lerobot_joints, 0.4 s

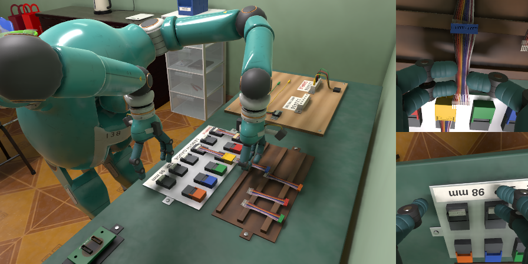R joints 135 49 -100 138 89 -69 24, 325 -63 38, 11 -4 -99, -2 100 -4, 76, tips 0 -47 146, 12 46 147, -12 45 147. L joints 120 52 -93 93 -80 75 -19, 535 91 27, 0 0 -100, 10 -99 0, 8, tips 0 13 129, 12 -12 131, -12 -12 131. Torso joints 381. Base. Camera 804 -480 532, -52 67 -54, 81 59 -4
{"right_j1.pos": 134.5, "right_j2.pos": 49.0, "right_j3.pos": -99.8, "right_j4.pos": 138.1, "right_j5.pos": 89.5, "right_j6.pos": -69.0, "right_j7.pos": 24.4, "right_grip.pos": 60, "right_thumb_x.pos": 0.0, "right_thumb_y.pos": -47.4, "right_thumb_z.pos": 145.6, "right_index_x.pos": 11.5, "right_index_y.pos": 46.0, "right_index_z.pos": 146.7, "right_middle_x.pos": -11.5, "right_middle_y.pos": 45.4, "right_middle_z.pos": 146.6, "left_j1.pos": 120.3, "left_j2.pos": 51.5, "left_j3.pos": -93.0, "left_j4.pos": 93.2, "left_j5.pos": -79.9, "left_j6.pos": 75.1, "left_j7.pos": -18.6, "left_grip.pos": 6, "left_thumb_x.pos": 0.0, "left_thumb_y.pos": 12.8, "left_thumb_z.pos": 129.4, "left_index_x.pos": 11.5, "left_index_y.pos": -12.5, "left_index_z.pos": 130.5, "left_middle_x.pos": -11.5, "left_middle_y.pos": -12.2, "left_middle_z.pos": 130.6, "t1.pos": 381.3, "forward.pos": 0.0, "left.pos": 0.0, "turn_left.pos": 0.0}

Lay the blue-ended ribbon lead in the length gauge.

{"right_j1.pos": 134.5, "right_j2.pos": 49.0, "right_j3.pos": -99.8, "right_j4.pos": 138.1, "right_j5.pos": 89.5, "right_j6.pos": -69.0, "right_j7.pos": 24.5, "right_grip.pos": 60, "right_thumb_x.pos": 0.0, "right_thumb_y.pos": -47.2, "right_thumb_z.pos": 145.6, "right_index_x.pos": 11.5, "right_index_y.pos": 45.9, "right_index_z.pos": 146.8, "right_middle_x.pos": -11.5, "right_middle_y.pos": 45.0, "right_middle_z.pos": 146.6, "left_j1.pos": 122.2, "left_j2.pos": 46.7, "left_j3.pos": -92.0, "left_j4.pos": 104.4, "left_j5.pos": -81.9, "left_j6.pos": 74.2, "left_j7.pos": -3.0, "left_grip.pos": 0, "left_thumb_x.pos": 0.0, "left_thumb_y.pos": 9.3, "left_thumb_z.pos": 127.4, "left_index_x.pos": 11.5, "left_index_y.pos": -10.1, "left_index_z.pos": 129.0, "left_middle_x.pos": -11.5, "left_middle_y.pos": -9.8, "left_middle_z.pos": 128.7, "t1.pos": 381.3, "forward.pos": 0.1, "left.pos": 0.0, "turn_left.pos": 0.0}
